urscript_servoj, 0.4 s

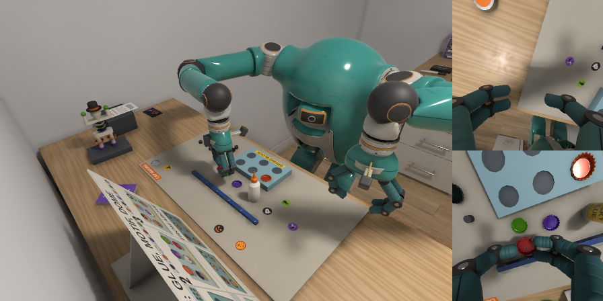R joints 111 44 -66 94 91 -97 1, 510 -41 44, 1 0 -100, 28 96 0, 22, tips 0 -23 129, 12 16 130, -12 16 131. L joints 105 96 -60 118 -72 97 -27, 427 318 118, 0 0 -100, 24 -97 0, 48, tips 0 33 130, 12 -32 131, -12 -32 131. Torso joints 382. Base. Camera 880 443 557, -51 -63 -59, -75 66 -5
servoj([1.9349, 0.7715, -1.1594, 1.6410, 1.5926, -1.6887, 0.0135]) # right
rq_move(211) # right
set_thumb([0.000, -0.023, 0.129]) # right
set_index([0.012, 0.016, 0.130]) # right
set_middle([-0.012, 0.016, 0.131]) # right
servoj([1.8355, 1.6834, -1.0521, 2.0604, -1.2545, 1.6878, -0.4711]) # left
rq_move(159) # left
set_thumb([0.000, 0.033, 0.130]) # left
set_index([0.012, -0.032, 0.131]) # left
set_middle([-0.012, -0.032, 0.131]) # left
set_torso([0.382])
set_base([0.000, 0.000, 0.0000])

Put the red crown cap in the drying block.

servoj([1.8903, 0.8343, -1.1072, 2.0407, 1.6484, -1.7052, -0.0108]) # right
rq_move(241) # right
set_thumb([0.000, -0.020, 0.128]) # right
set_index([0.012, 0.014, 0.129]) # right
set_middle([-0.012, 0.013, 0.130]) # right
rq_move(157) # left
set_thumb([0.000, 0.033, 0.131]) # left
set_index([0.012, -0.032, 0.130]) # left
set_middle([-0.012, -0.032, 0.130]) # left
